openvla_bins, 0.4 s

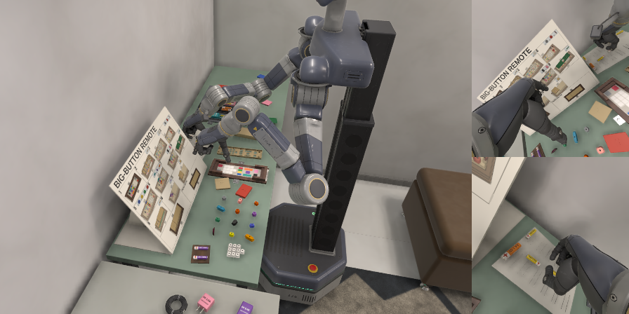R -177 -76 1460, 4 78 63, -98 -8 17, 4, tips 17 33 107, 18 61 108, 6 44 74, -10 40 66, -22 39 60. L -82 -5 1127, -4 78 63, 96 21 -20, 72, tips 15 12 123, 15 -106 124, 6 -44 74, -10 -40 66, -22 -39 60. Base. Camera 915, 3 -77 -63

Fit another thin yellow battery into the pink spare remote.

121 148 122 127 136 135 11 128 128 128 128 128 128 128 128 128 128 128 128 128 128 128 128 128 128 128 128 128 191 128 128 128 128 128 128 128 128 128 128 128 128 128 128 128 128 128 128
